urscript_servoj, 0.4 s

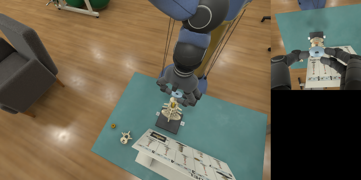R joints 110 6 -109 105 -70 15 98, 650 142 321, 0 -2 -100, -1 100 -2, 35, tips 0 -29 159, 15 33 160, -15 24 158. Torso joints 753. Base. Camera 927 216 871, -34 -36 -87, -57 81 -11
servoj([1.9188, 0.1021, -1.9033, 1.8321, -1.2178, 0.2570, 1.7023])
rq_move(196)
set_thumb([0.000, -0.029, 0.159])
set_index([0.015, 0.033, 0.160])
set_middle([-0.015, 0.024, 0.158])
set_torso([0.753])
set_base([0.000, 0.000, 0.0000])

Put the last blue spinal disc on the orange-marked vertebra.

servoj([1.9042, 0.0972, -1.9118, 1.8335, -1.2160, 0.2402, 1.7053])
rq_move(221)
set_thumb([0.000, -0.024, 0.157])
set_index([0.015, 0.026, 0.158])
set_base([0.000, 0.000, -0.0001])
